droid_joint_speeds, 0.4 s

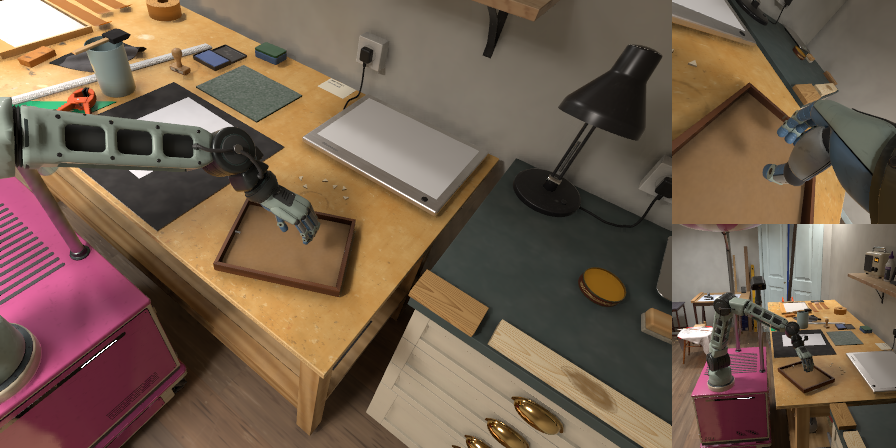R joints -33 19 30 96 -53 41 66, 680 479 960, 10 5 -99, 89 43 11, 38, tips 12 14 104, 18 64 105, 3 65 105, -10 65 103, -24 67 92. Camera 1025 67 1586, -35 57 -75, 79 61 9

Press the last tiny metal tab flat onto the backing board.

[-0.10, 0.28, -0.16, -0.27, -0.52, -0.15, 0.30, 0.43, 0.000, -0.007, 0.000, 0.000, 0.007, 0.000, 0.000, 0.007, 0.000, 0.000, 0.006, 0.000, 0.000, 0.007, 0.000]
